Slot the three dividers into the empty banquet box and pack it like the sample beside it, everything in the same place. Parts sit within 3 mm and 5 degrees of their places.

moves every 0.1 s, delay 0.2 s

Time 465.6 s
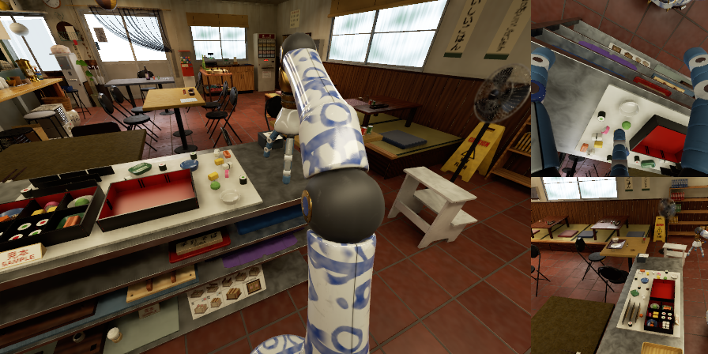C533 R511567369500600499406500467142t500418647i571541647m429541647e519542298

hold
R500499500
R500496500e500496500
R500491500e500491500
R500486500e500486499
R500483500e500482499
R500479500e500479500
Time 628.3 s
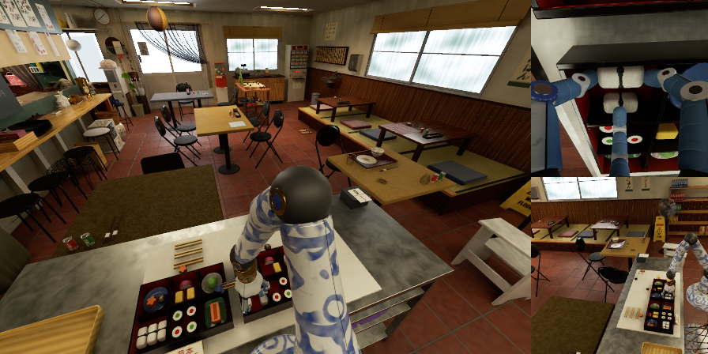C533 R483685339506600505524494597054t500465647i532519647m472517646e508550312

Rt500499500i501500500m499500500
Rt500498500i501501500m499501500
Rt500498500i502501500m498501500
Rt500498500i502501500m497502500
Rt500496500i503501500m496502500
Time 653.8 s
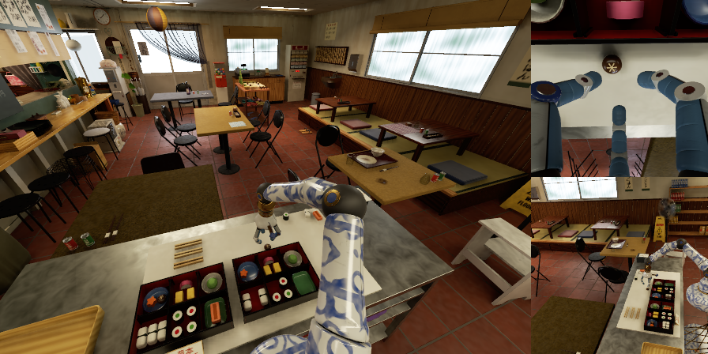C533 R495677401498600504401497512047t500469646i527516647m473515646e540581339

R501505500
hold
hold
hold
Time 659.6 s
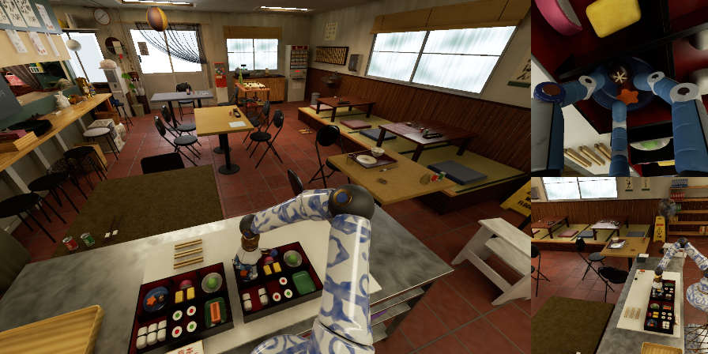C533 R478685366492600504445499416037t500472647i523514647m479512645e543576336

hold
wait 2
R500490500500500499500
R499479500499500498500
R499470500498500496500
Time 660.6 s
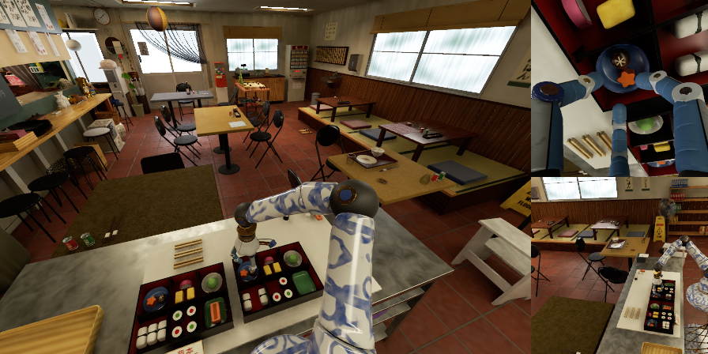C533 R477670367498600502445500416041t500471647i525515647m476514646e542569332

hold
hold
R501500501
hold
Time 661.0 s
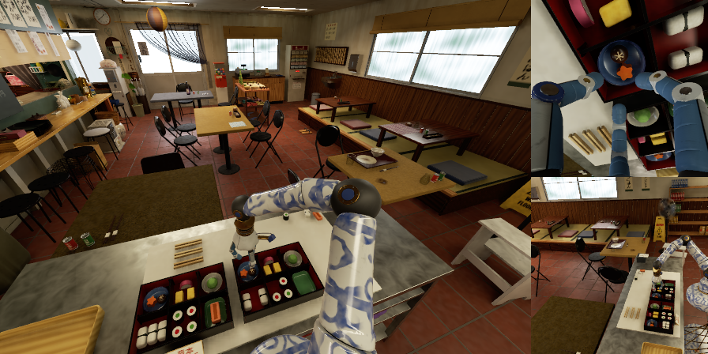C533 R477667366500600500445500416042t500471647i525515647m475514646e542568331

R500500500 B500496500
B500489500
B500480500
B500472500
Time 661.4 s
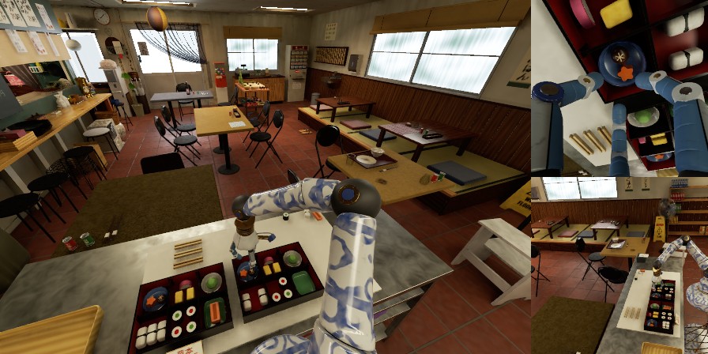C533 R478667366500600500445500416042t500471647i525515647m475514646e542568331

B500465500
B499459500
B499454500
B500449500
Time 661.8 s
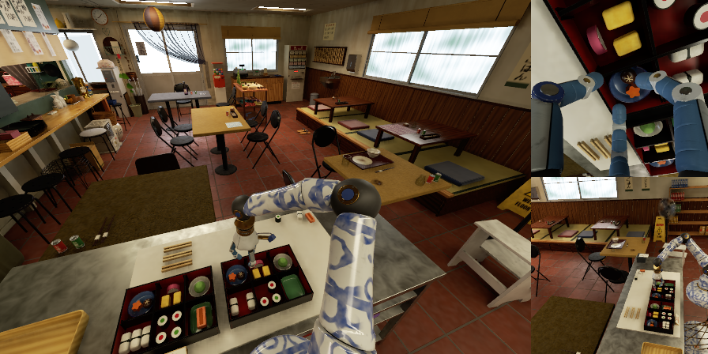C533 R478667366500600500445500416042t500471647i525515647m475514646e542568331

B500446501
B500443501
B499442500
B499443500
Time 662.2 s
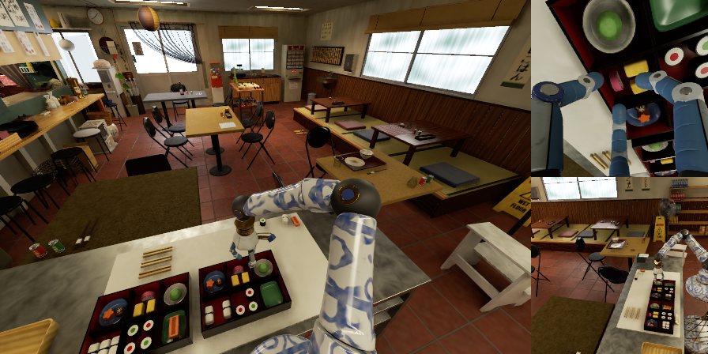C533 R477667366500600500445500416042t500471647i525515647m475514646e539568330

B500445500
B500447500
B500450500
B499455500
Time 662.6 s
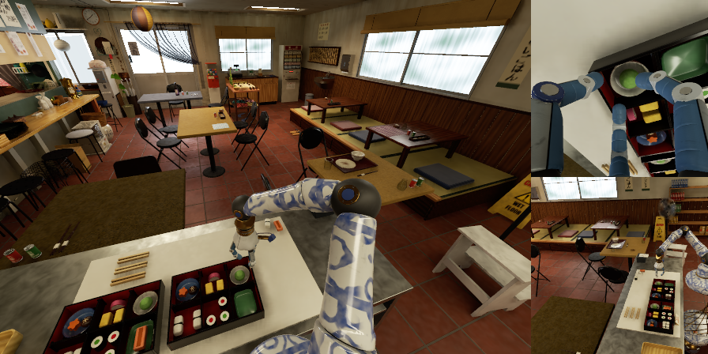C533 R477667366500600500445500416042t500471647i525515647m475514646e542568331

B500461500
B500468500
B500476500
B499483500
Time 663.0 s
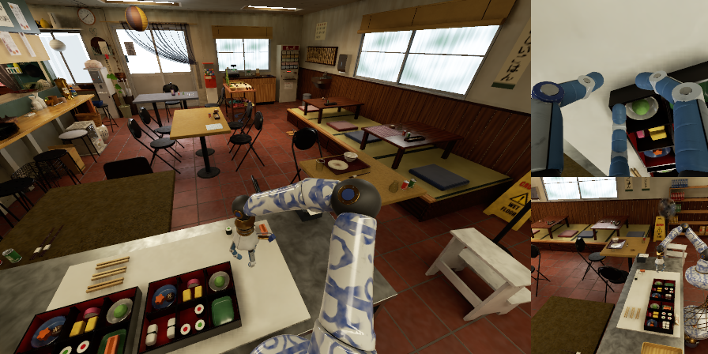C533 R477667366500600500445500416042t500471647i525515647m475514646e540568330

B500491500
hold
hold
hold
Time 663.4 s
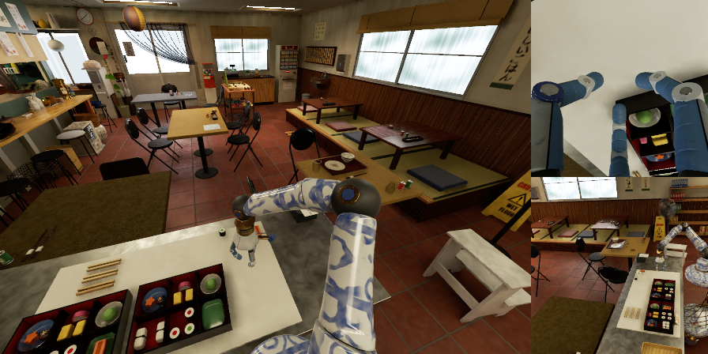C533 R477667366500600500445500416042t500471647i525515647m475514646e542568331

hold
hold
hold
R498503512500500502500t500497499i503501499m498502500
R496506526500499504500t500492499i508504499m493505500
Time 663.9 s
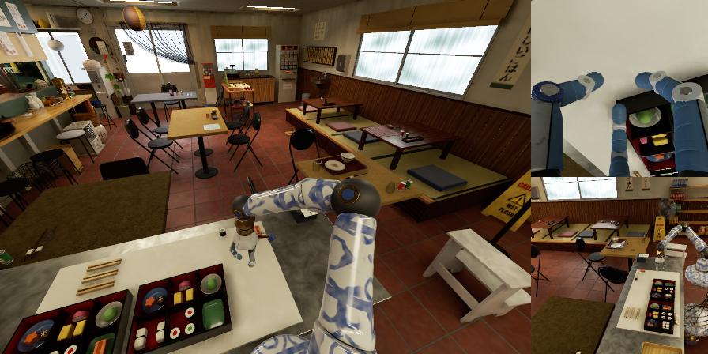C533 R477667366500600500445500416042t500471647i525515647m475514646e542568331

R493509540500499506500t500487500i512506500m488507501
R492511549500499508500m490506500
R491512554501498509500
R491513556501498510500e496541522
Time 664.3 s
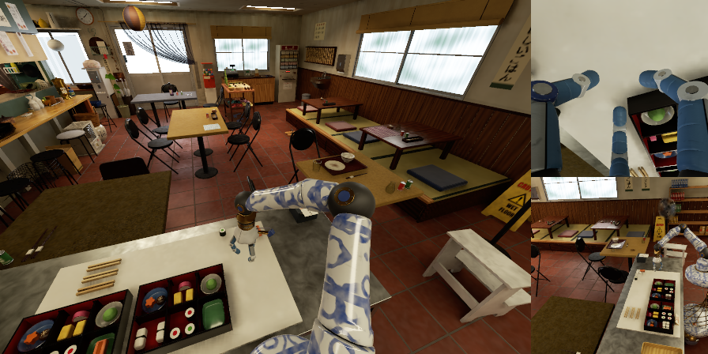C533 R475670376495600500446497416056t500464646i531518646m469518647e542575335

R490513557501499510500i501501500e492544521
R490513557502499510500e486544519
R490512555502499509500
R491511551502499508500
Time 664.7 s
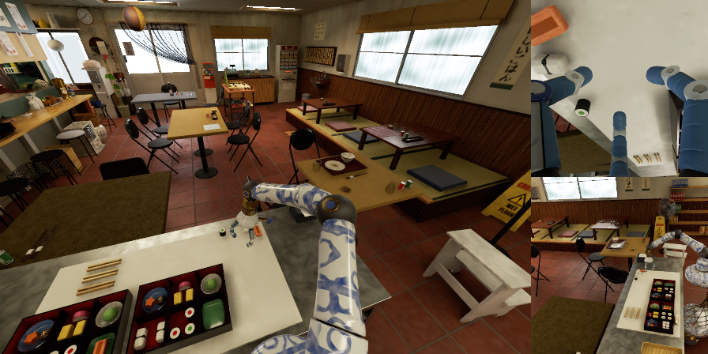C533 R470676403479598499449488415069t500458647i537521647m463521646e537597347

R493509542502499507500
R495507531502499505500
R497503517502500503500
hold
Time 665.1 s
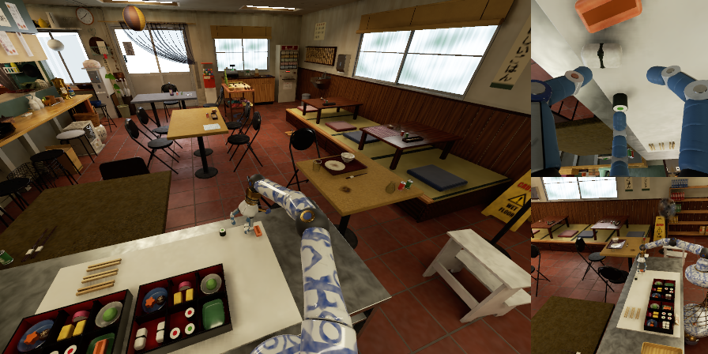C533 R467680422468595499453483414069t500458647i537521647m463522646e523612352

R499499501
hold
R500501500
R500509499
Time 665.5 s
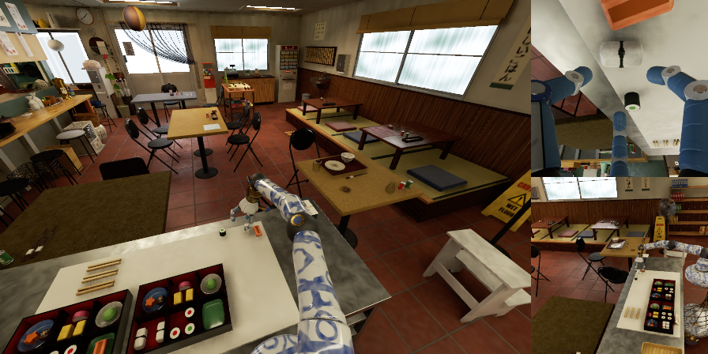C533 R466681425467594500453483413069t500458647i537521647m463522646e522613352

R500516498500501500500
R500517499
R501513499
R501507499
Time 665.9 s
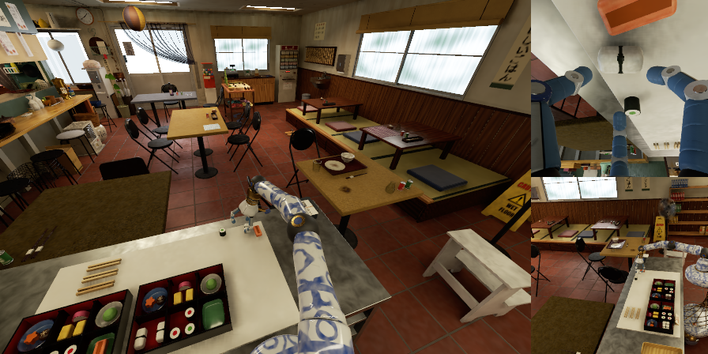C533 R466685425467594500452483414069t500458647i537521647m463522646e523615352

hold
hold
Rt500503500i497498500m502499500
Rt500505500i496497500m504497500
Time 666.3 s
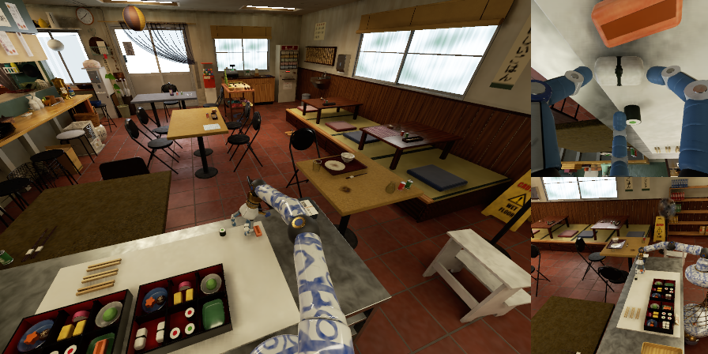C533 R466688424467594500452483414069t500458647i537521647m463522646e523616352

Rt500505500i495497500
Rt500506500i495497500m504497500
Ri496498500m504498500
Rt500502499i498499499m501500500
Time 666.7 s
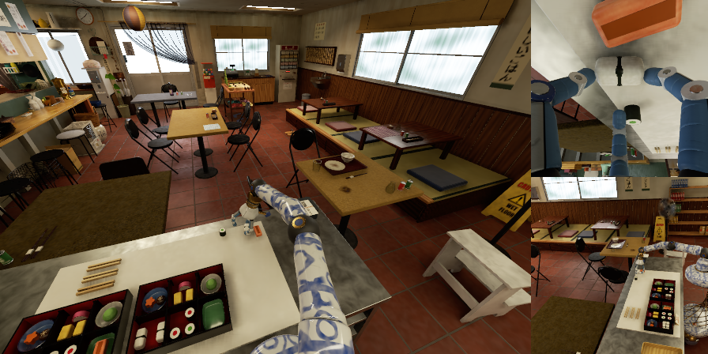C533 R467688424467594500452483414061t500462647i533519647m466519646e523616352

Rt500503499i495496498m503498499
hold
Rt500505499i495495499m504498499
hold
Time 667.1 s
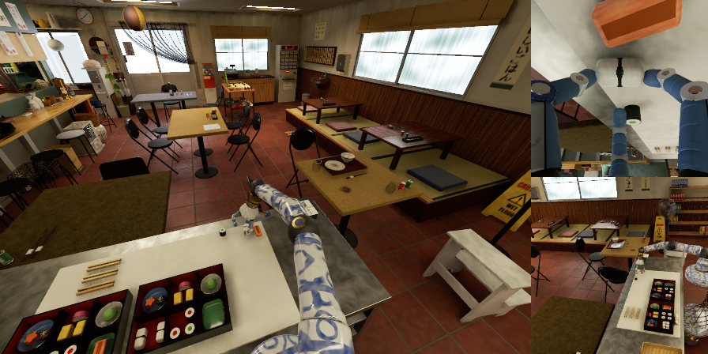C533 R467688424467594500452483414057t500463647i531519646m469518646e523616352

hold
R500491500
R499480499500501500500
R495470490498507499500
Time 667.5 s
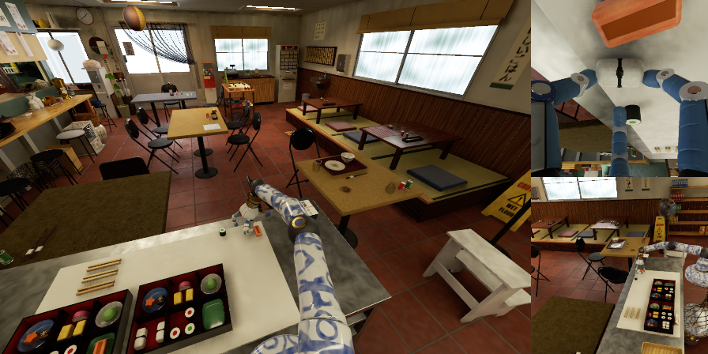C533 R467687424467594500452483414054t500464647i531519647m472516645e523615352

R489465480496514497500
R481472466494524495500e511462493
R475485454492533493500
R471494448492537493500
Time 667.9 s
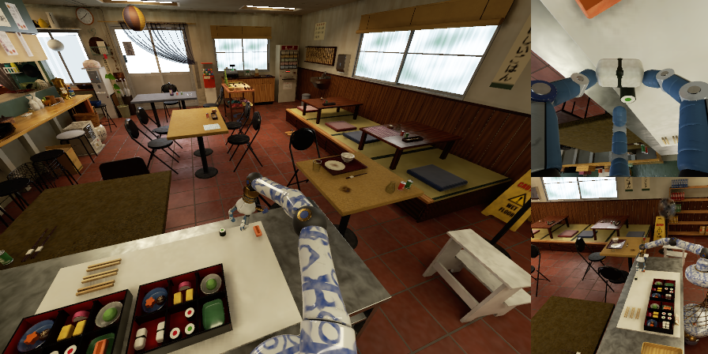C533 R462674416471596502434482427054t500464647i531519647m472516645e528602350

R471498446492538493500
R471499446493539493500
R471499447495539493500i497495499
R471499447496539494500
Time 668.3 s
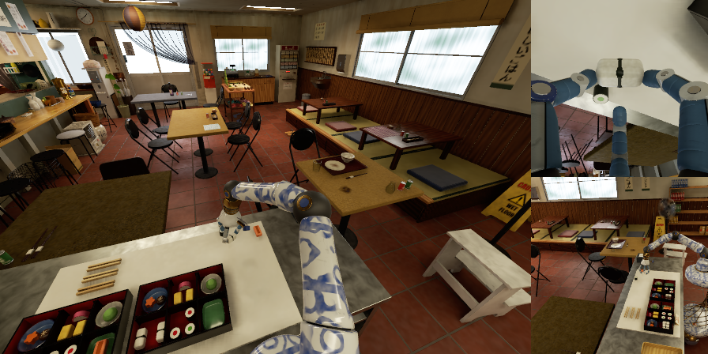C533 R452673397482598505407485468054t500464647i531519647m472516645e525588346

R471499447497539494500e462475481
R471499448499539494500e460480479
R471499448501540494500e458483477
R471499447502540495500
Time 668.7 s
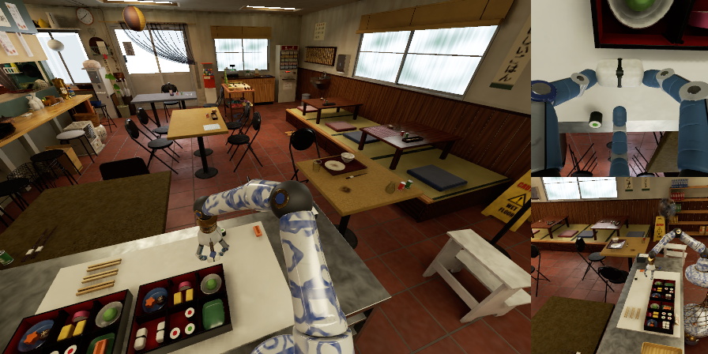C533 R438673371497600508405495532054t500464647i531519647m472516645e505572335

R470499448503539495500
R470500448504539495500
R471499448505540496500
R472499447507539496500
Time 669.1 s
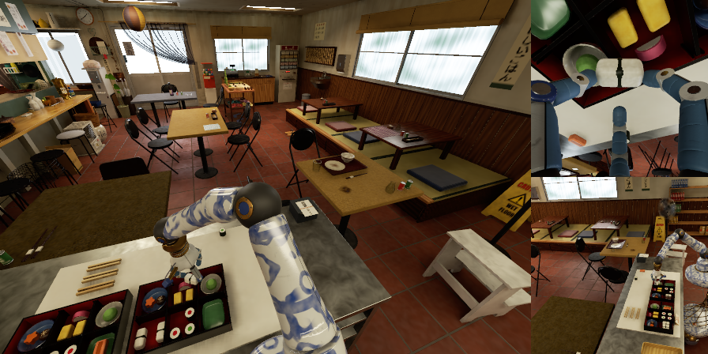C533 R426673349511599511438498579054t500464647i531519647m472516645e486567323

R471500448508538496500
R472500449509537496500
R474500453509534497500e466512473
R479500462509528498500e473512478
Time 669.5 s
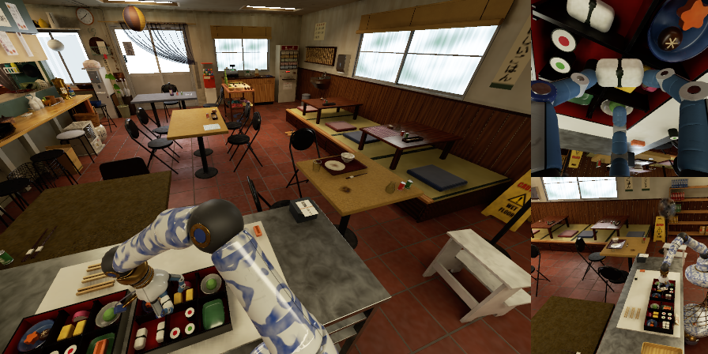C533 R415673327524596513490490599054t500464647i531519647m472516645e469569310

R485500472507521499500
R492500485504511499500
hold
R500500500
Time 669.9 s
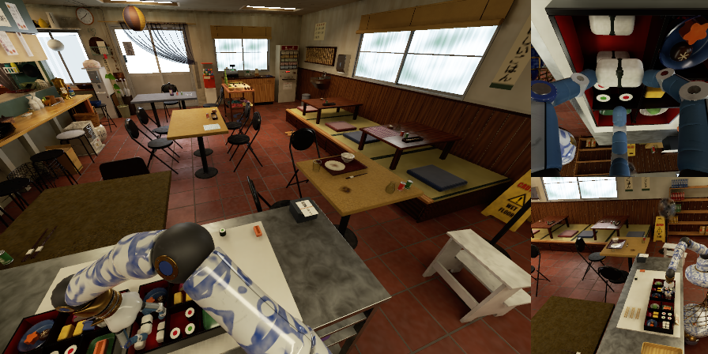C533 R408673315530594514519480596054t500464647i531519647m472516645e461573303

hold
R500501500
R500508500
R501516500499500501500
R502519499
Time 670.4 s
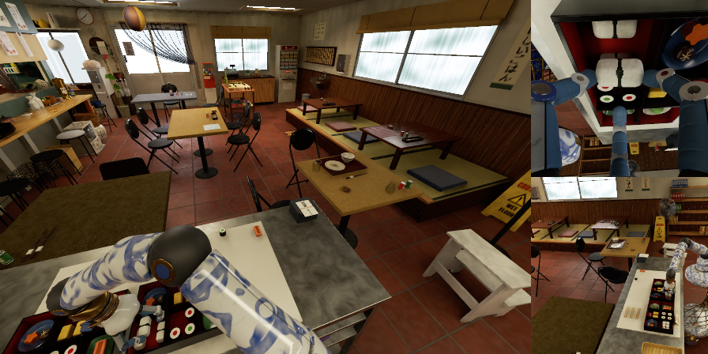C533 R408673314531594514520479596054t500464647i531519647m472516645e459574302

R502517499
R501513499
R501509500
R501505500
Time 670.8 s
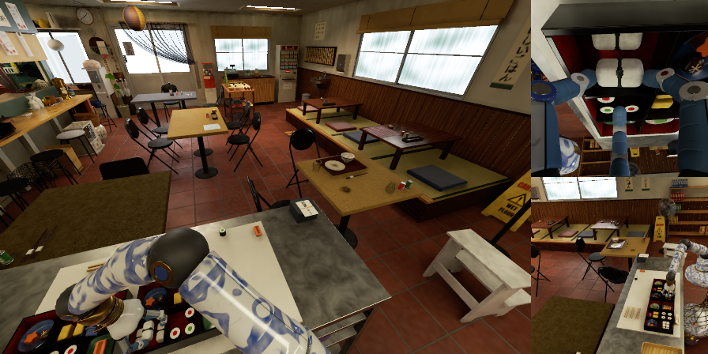C533 R409681314530594513520480596054t500464647i531519647m472516645e458577303

R500501500t500503499i498496499
Rt500501500i499499500
Rt500499500i501500500m499500500
Rt500499500i501501500m499501500
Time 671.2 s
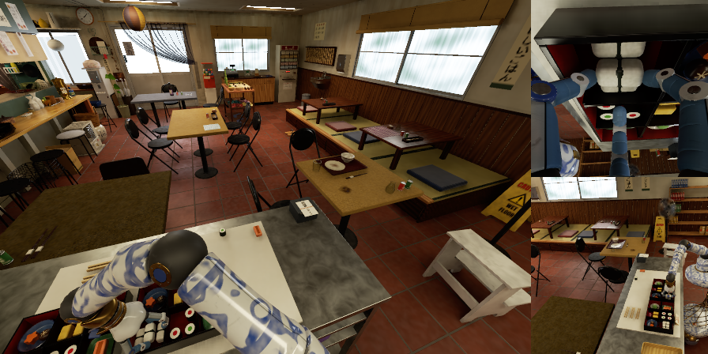C533 R409683314530594513520480596054t500463647i531519647m472516645e458578303

Rt500498500i502501500m498501500
Rt500498500i502501500m497502500
Rt500497500i502501500m497502500
Rt500498500m496502501
Ri501500500m496502501
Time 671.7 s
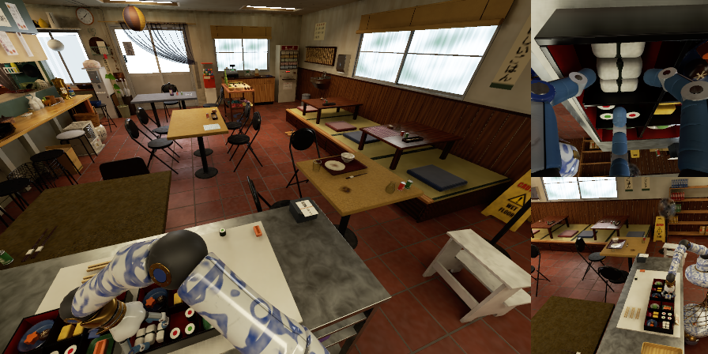C533 R409683314530594513520480596059t500461647i533520647m470517645e458578303

hold
hold
hold
R503488503m499501500
R507478509500502501500t500503500i497498500m502499500
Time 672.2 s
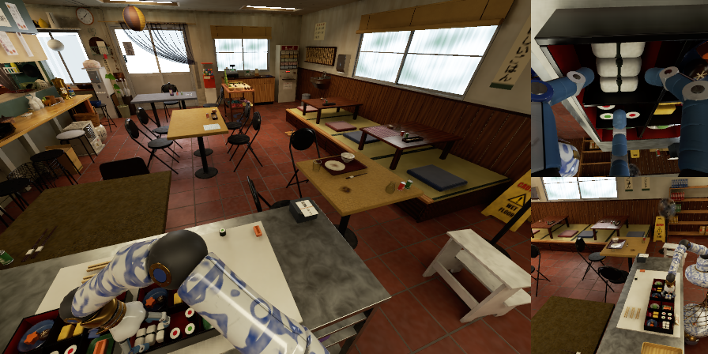C533 R409683314530595513520480596064t500460647i534521647m466520646e458578303

R518480523501506503500t500505500i496497500m504498500
R528488538501510504500t500501500i499499500m501499500
R534494547501512505500t500504499i495497499m505497499e530484520
R535498549502513505500t500502500i498499500m501499500e530487521
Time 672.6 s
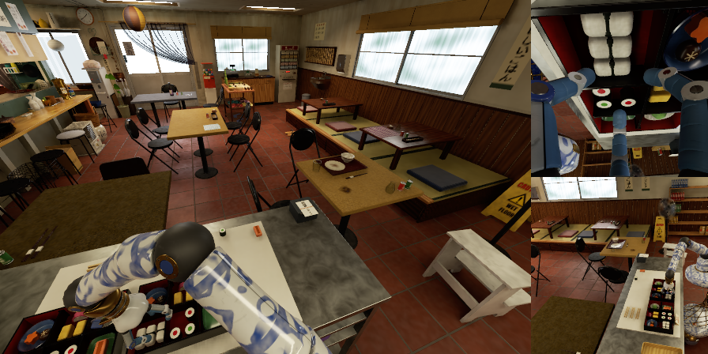C533 R412677319528595513524480595060t500462647i533519647m467519646e463572305

R535499549502513505500t500504499i496497499m503498499
R535499549501512505500t500501500i501500500m500500501
R536499549501512505500i501500500
R536498549501513505500
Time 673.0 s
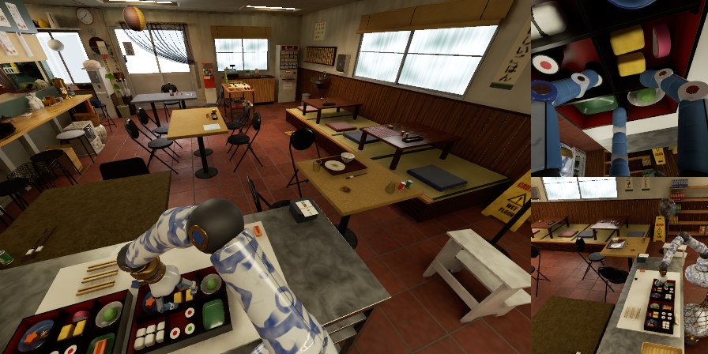C533 R426675339523597510543480588053t500465646i529517646m470517646e475566313

R535498548501513505500
R535499548501513505500
R536500549501513505500e526505519
R536499549500513505500
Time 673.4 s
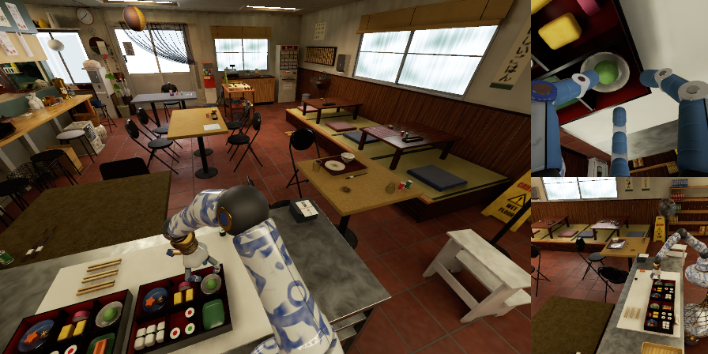C533 R441675360517598507560484578053t500466646i530517646m470517647e486564320

R536499549500513505500
R535499548500513504500
R535499549500513504500
R535499549500513504500
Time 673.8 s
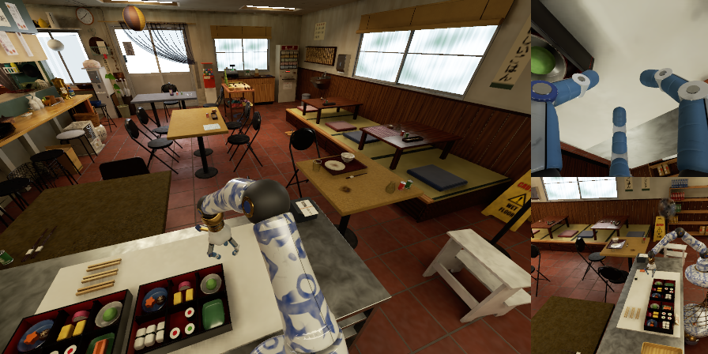C533 R458674383510599504577490563053t500466646i530517646m470517647e498569330

R535499549500513504500
R535500548500512504500
R534503546500512504500e519533523
R531507542499511504500e516538522
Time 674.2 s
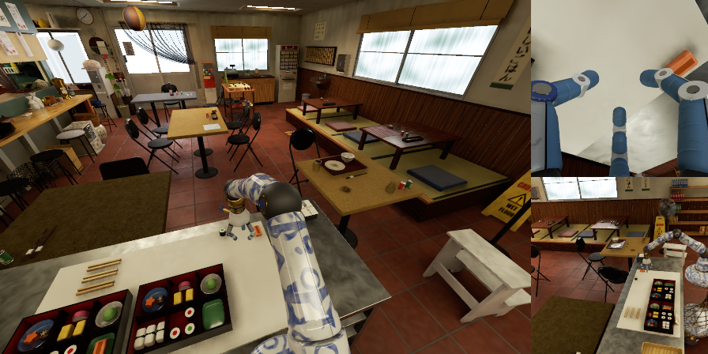C533 R471674402506600501587495549053t500466646i530517646m470517647e504575337

R521515528500508503500
R509521513
R502515504501501500500
hold
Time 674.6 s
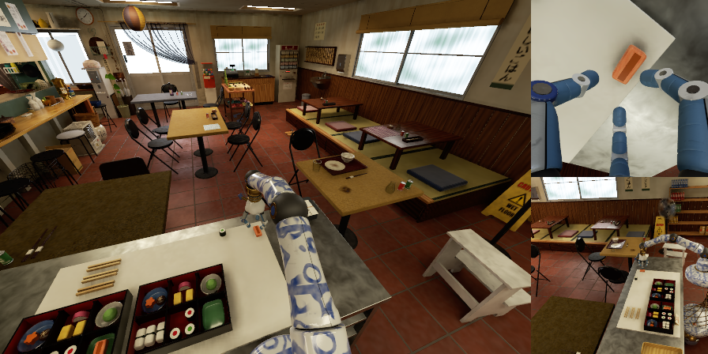C533 R484679419500600499594500534053t500466646i530517646m470517647e510592346

hold
hold
hold
R503507503
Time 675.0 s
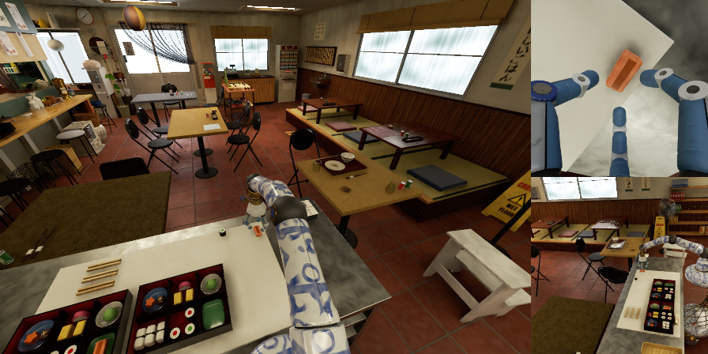C533 R484681420500600500594500534053t500466646i530517646m470517647e510593347

R506515506
R506519506
R504518504
R502514501
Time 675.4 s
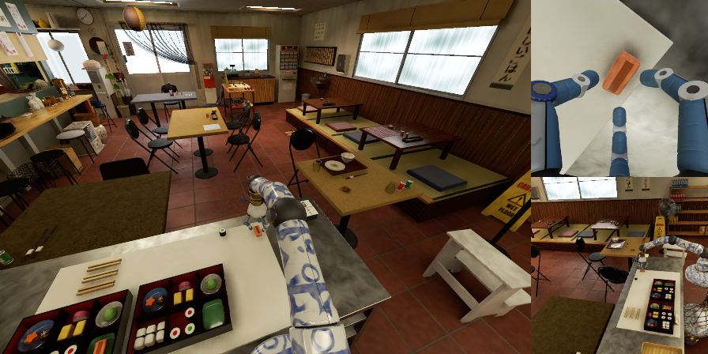C533 R485686421500600500594500534053t500466646i530517646m470517647e510598348

R500510500
R500505500
hold
R500500500
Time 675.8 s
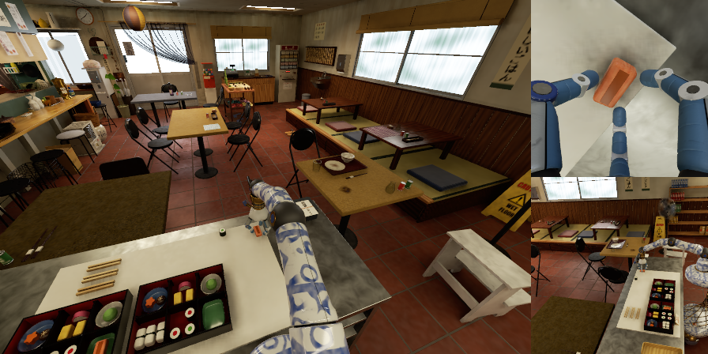C533 R486691422500600500594500534053t500466646i530517646m470517647e510600349

Rt500502500i498499500m503498499
Rt500508500i493496500m505497499
Rt500509500i496498500m505497500
Rt500504500i496498500m504498500
Rt500499500i500500501m504498500
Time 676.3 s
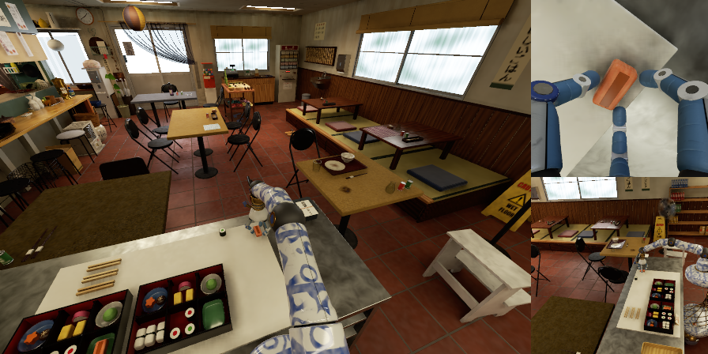C533 R486691422500600500594500534049t500468646i528516646m472516646e510601349

Ri500499500m504497500
Rt500505499i496497499m503498499
hold
Rt500506499m500499499
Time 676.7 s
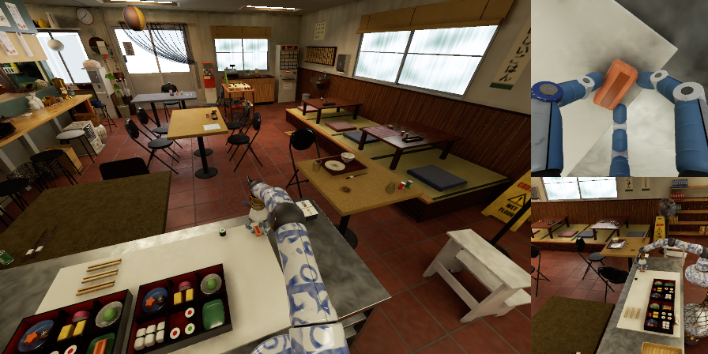C533 R486691422500600500594500534043t500470647i526515647m476514647e510601349

Rm501497499
Ri498497499
hold
Ri498496499
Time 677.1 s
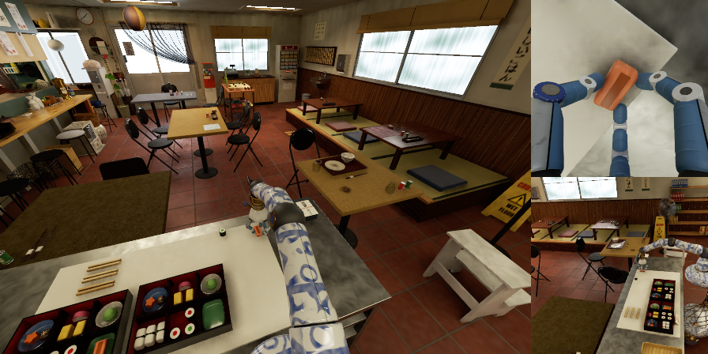C533 R486691422500600500594500534040t500473647i524515647m476514646e510601349

R500498500
R500491500
R499482497
R495476484500500499500
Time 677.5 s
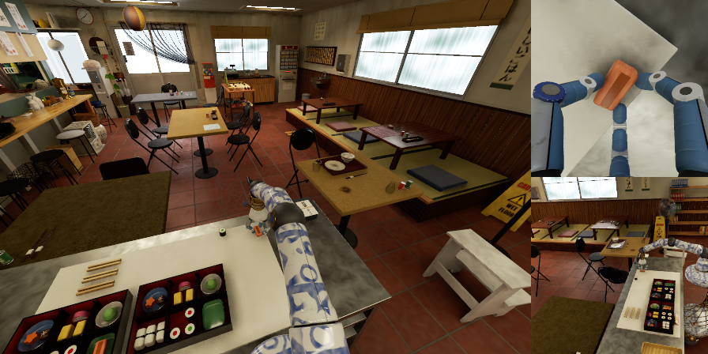C533 R486691422500600500594500534040t500472647i524514647m476514646e510601349

R489476469
R484481456500500499500
R481488448500501499500
R480493445500501499500e495459474
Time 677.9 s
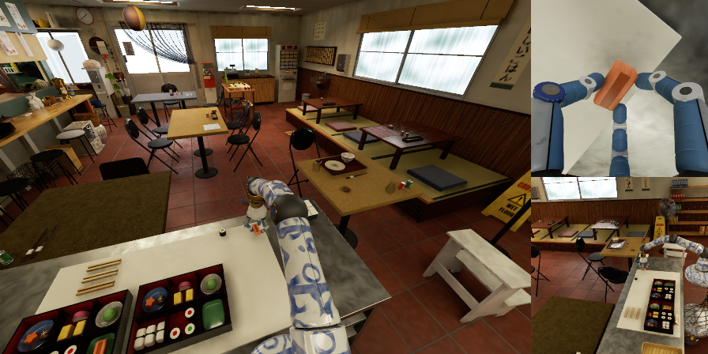C533 R484683415501600500594499534040t500472647i524514647m476514646e510588345

R481495444e494465474
R481495444499500499500e491470474
R480495445500501498500e489473474
R479495445
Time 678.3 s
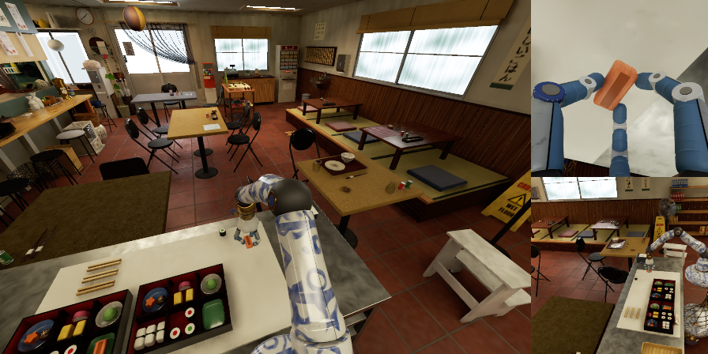C533 R475678390502600502594497533040t500472647i524514647m476514646e507566330

R479495445499500499500
R480495445499500499500
R480496445499501498500i499496499m500497500
R480496445
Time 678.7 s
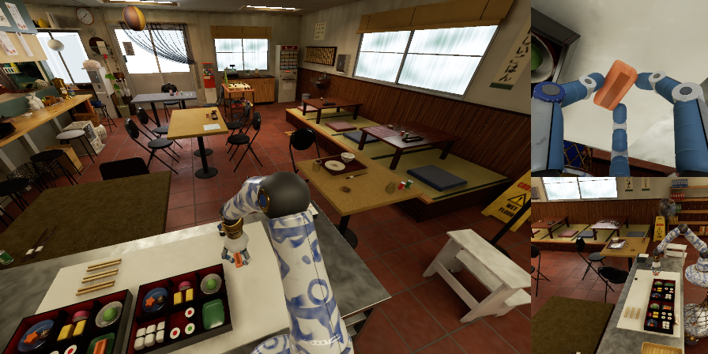C533 R468677369504600503594495532040t500472647i524514647m476514646e503558322

R480495445500501499500
R481495447
R482496451500500499500
R486502464499500499500
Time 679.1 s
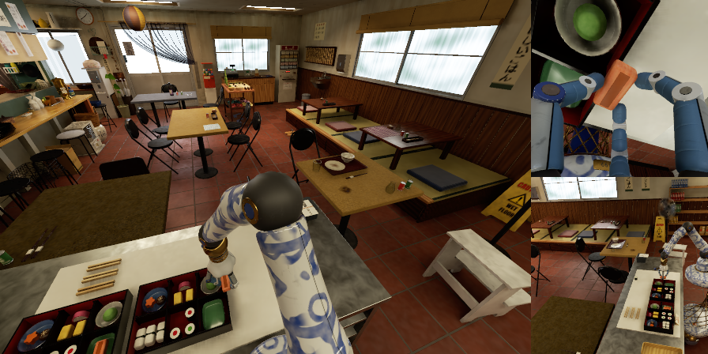C533 R458674342507600503595493531040t500472647i524514646m476514647e496550306

R491506476499500499500
R496505488
hold
hold
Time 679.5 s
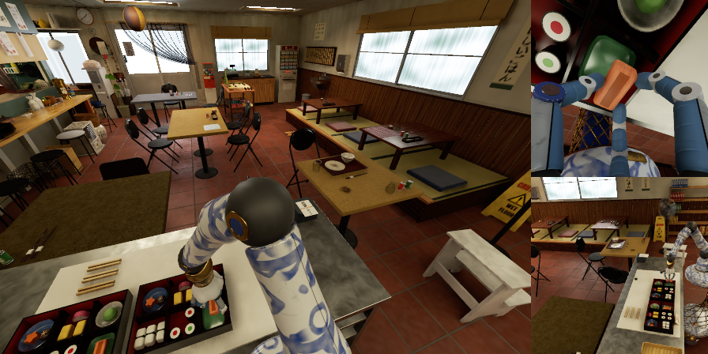C533 R454675329508600503595491531040t500472647i524514646m476514647e493549302

hold
R499509500
R499518500499501501500e493510513
R499521501e492511514
